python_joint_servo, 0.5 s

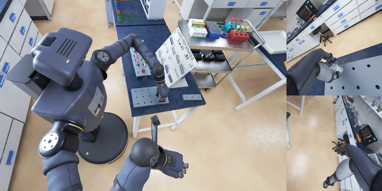R joints 105 53 -70 118 79 -98 62, 484 -201 1110, 0 0 -100, 100 0 0, 96, tips 15 -12 123, 21 106 124, 4 106 125, -13 107 122, -28 104 102. L joints 63 70 -69 122 81 -54 -1, 457 214 867, 0 0 -100, -63 78 0, 21, tips 15 -29 125, 24 -65 126, 6 -65 125, -10 -40 66, -21 -39 59. Torso joints 614. Base. Camera 349 -263 1663, -1 51 -86, 98 17 9
right.servo_j([1.834, 0.928, -1.223, 2.063, 1.387, -1.709, 1.083])
right.gripper.move(0.096)
right.move_thumb(0.015, -0.012, 0.123)
right.move_index(0.021, 0.106, 0.124)
right.move_middle(0.004, 0.106, 0.125)
right.move_ring(-0.013, 0.107, 0.122)
right.move_little(-0.028, 0.104, 0.102)
left.servo_j([1.100, 1.225, -1.207, 2.128, 1.409, -0.938, -0.018])
left.gripper.move(0.021)
left.move_thumb(0.015, -0.029, 0.125)
left.move_index(0.024, -0.065, 0.126)
left.move_middle(0.006, -0.065, 0.125)
left.move_ring(-0.010, -0.040, 0.066)
left.move_little(-0.021, -0.039, 0.059)
torso.move(0.614)
base.move(0.000, 0.000, 0.000)

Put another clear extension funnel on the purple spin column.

left.servo_j([1.099, 1.226, -1.207, 2.129, 1.408, -0.937, -0.018])
left.gripper.move(0.004)
left.move_thumb(0.016, -0.042, 0.121)
left.move_index(0.023, -0.058, 0.124)
left.move_middle(0.006, -0.059, 0.124)
left.move_ring(-0.010, -0.040, 0.063)
left.move_little(-0.020, -0.039, 0.056)
